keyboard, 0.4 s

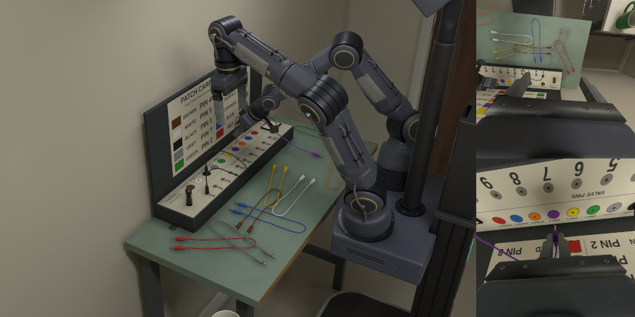R 0 974 1717, -50 80 33, -55 0 -84, 10. L -17 677 1307, 6 100 -3, -52 1 -85, 100. Base. Camera 1110, 0 53 85, 100 0 0

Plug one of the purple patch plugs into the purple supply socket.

R> a3 f22 w1 i1 q1 j2 x10
